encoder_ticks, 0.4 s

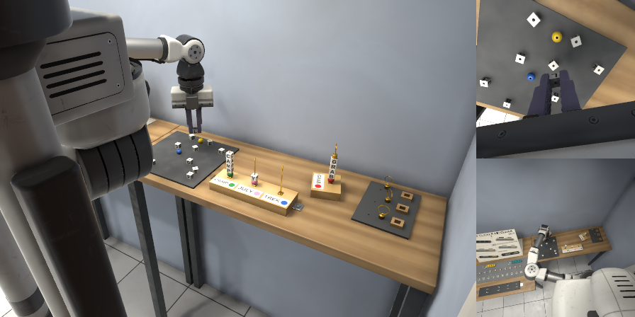R joints -84 100 98 102 82 80 119, 665 281 879, 0 0 -100, 71 -71 0, 13. Torso joints 619. Base. Camera 50 -386 1323, 66 54 -52, 63 -77 -1
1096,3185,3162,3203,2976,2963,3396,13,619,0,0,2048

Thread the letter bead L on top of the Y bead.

1110,3219,3110,3344,2944,2979,3379,0,619,0,0,2048
